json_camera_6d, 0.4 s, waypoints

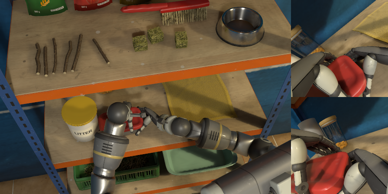R -50 93 1357, -90 37 23, -18 -80 58, 81, tips 13 -25 94, 17 90 104, 4 76 105, -10 78 102, -24 84 88. L -58 86 1331, 17 62 77, 11 76 -64, 81, tips 13 16 101, 17 -101 98, 3 -96 102, -11 -94 100, -24 -90 84. Camera 1167, -3 -61 -79
{"right": {"position": [-0.050, 0.093, 1.357], "rotation": [-0.399, -0.478, -0.783, -0.179, -0.797, 0.577], "gripper": 0.081, "thumb": [0.013, -0.025, 0.094], "index": [0.017, 0.090, 0.104], "middle": [0.004, 0.076, 0.105], "ring": [-0.010, 0.078, 0.102], "little": [-0.024, 0.084, 0.088]}, "left": {"position": [-0.058, 0.086, 1.331], "rotation": [0.979, -0.193, -0.064, 0.108, 0.761, -0.640], "gripper": 0.081, "thumb": [0.013, 0.016, 0.101], "index": [0.017, -0.101, 0.098], "middle": [0.003, -0.096, 0.102], "ring": [-0.011, -0.094, 0.100], "little": [-0.024, -0.090, 0.084]}}

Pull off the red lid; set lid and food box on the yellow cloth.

{"right": {"position": [-0.051, 0.093, 1.357], "rotation": [-0.398, -0.477, -0.783, -0.180, -0.797, 0.577], "gripper": 0.071, "thumb": [0.014, -0.004, 0.104], "index": [0.017, 0.074, 0.108], "middle": [0.003, 0.070, 0.105], "ring": [-0.010, 0.078, 0.102], "little": [-0.024, 0.079, 0.090]}, "left": {"position": [-0.058, 0.087, 1.332], "rotation": [0.979, -0.194, -0.065, 0.108, 0.758, -0.643], "gripper": 0.081, "thumb": [0.012, 0.006, 0.104], "index": [0.017, -0.093, 0.102], "middle": [0.003, -0.090, 0.104], "ring": [-0.011, -0.090, 0.102], "little": [-0.023, -0.088, 0.085]}}
